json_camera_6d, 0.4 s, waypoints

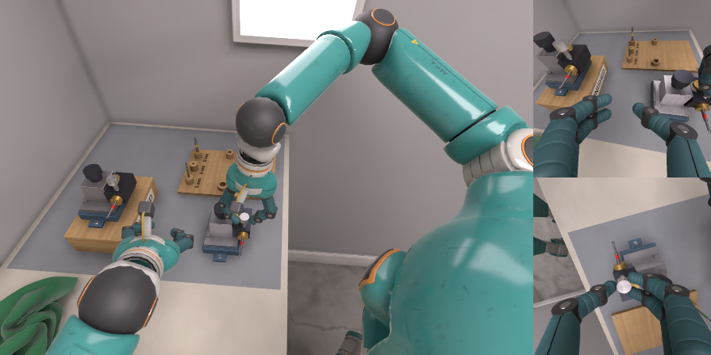R -42 79 583, -14 68 72, -95 -29 8, 14, tips 0 -16 143, 12 16 145, -12 15 145. L -194 103 529, -17 -12 98, 98 8 18, 28, tips 0 23 145, 12 -22 146, -12 -22 146. Base. Camera 587, 4 -68 -73
{"right": {"position": [-0.042, 0.079, 0.583], "rotation": [-0.264, 0.678, -0.686, -0.954, -0.290, 0.081], "gripper": 0.014, "thumb": [0.000, -0.016, 0.143], "index": [0.012, 0.016, 0.145], "middle": [-0.012, 0.015, 0.145]}, "left": {"position": [-0.194, 0.103, 0.529], "rotation": [0.096, -0.990, -0.103, 0.981, 0.077, 0.179], "gripper": 0.028, "thumb": [0.000, 0.023, 0.145], "index": [0.012, -0.022, 0.146], "middle": [-0.012, -0.022, 0.146]}, "base": [0.000, 0.000, 0.000]}

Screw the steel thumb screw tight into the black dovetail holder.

{"right": {"position": [-0.043, 0.079, 0.585], "rotation": [0.620, 0.599, -0.507, -0.776, 0.376, -0.506], "gripper": 0.011, "thumb": [0.000, -0.014, 0.143], "index": [0.012, 0.014, 0.146], "middle": [-0.012, 0.014, 0.145]}, "left": {"position": [-0.194, 0.104, 0.530], "rotation": [0.095, -0.990, -0.105, 0.981, 0.075, 0.179], "gripper": 0.029, "thumb": [0.000, 0.023, 0.145], "index": [0.012, -0.023, 0.146], "middle": [-0.012, -0.022, 0.146]}, "base": [0.001, 0.000, -0.001]}
